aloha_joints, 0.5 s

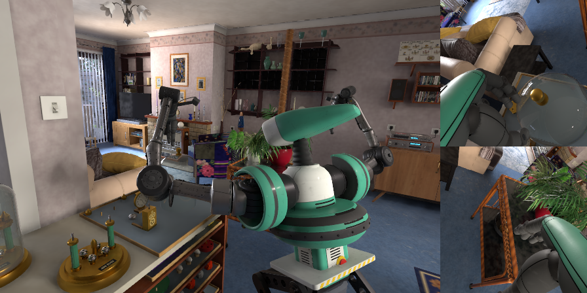R joints 146 84 -66 103 -85 115 -161, 381 -426 1157, 0 -1 -100, 100 -1 0, 96, tips 15 -12 123, 21 106 124, 4 106 125, -13 107 122, -28 104 102. L joints 110 62 -40 95 83 -108 19, 516 331 1119, -1 -2 -100, -98 18 1, 37, tips 15 -20 125, 24 -72 125, 6 -73 125, -10 -41 66, -21 -39 60. Torso joints 121. Base. Camera -447 641 1332, 85 -48 -22, -48 -87 4
[1.926, 1.084, -0.695, 1.665, 1.457, -1.885, 0.332, 0.39, 0.015, -0.020, 0.125, 0.024, -0.072, 0.125, 0.006, -0.073, 0.125, -0.010, -0.041, 0.066, -0.021, -0.039, 0.060, 2.545, 1.473, -1.150, 1.791, -1.481, 2.011, -2.804, 1.00, 0.015, -0.012, 0.123, 0.021, 0.106, 0.124, 0.004, 0.106, 0.125, -0.013, 0.107, 0.122, -0.028, 0.104, 0.102, 0.121, 0.000, 0.000, 0.000]

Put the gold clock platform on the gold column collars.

[1.932, 1.010, -0.762, 1.667, 1.444, -1.818, 0.326, 0.39, 0.015, -0.020, 0.125, 0.024, -0.072, 0.125, 0.006, -0.073, 0.125, -0.010, -0.040, 0.066, -0.021, -0.040, 0.059, 2.543, 1.475, -1.151, 1.792, -1.480, 2.010, -2.804, 1.00, 0.015, -0.012, 0.123, 0.021, 0.106, 0.124, 0.004, 0.106, 0.125, -0.013, 0.107, 0.122, -0.028, 0.104, 0.102, 0.122, 0.000, 0.000, 0.000]
